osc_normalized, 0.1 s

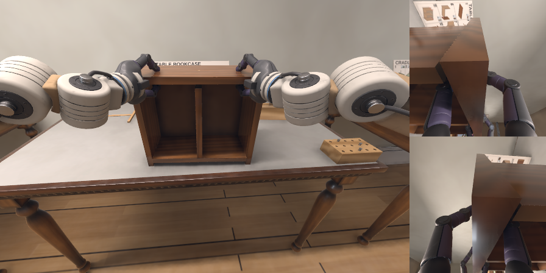R 628 -98 297, 96 29 -1, -1 0 -100, 10, tips 0 -11 144, 0 16 146. L 622 135 297, 97 -24 -1, 1 1 100, 10, tips 0 11 145, 0 -16 145. Base. Head 0 32. Camera 145 0 391, 84 0 -54, 0 -100 0

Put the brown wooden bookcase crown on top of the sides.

[0.000, 0.002, -0.013, 0.000, 0.000, 0.000, 1.00, 0.000, 0.000, 0.000, 0.000, 0.000, 0.000, -0.001, -0.001, -0.014, 0.000, 0.000, 0.000, 1.00, 0.000, 0.000, 0.000, 0.000, 0.000, 0.000, 0.000, 0.000, 0.000, 0.000, 0.000]
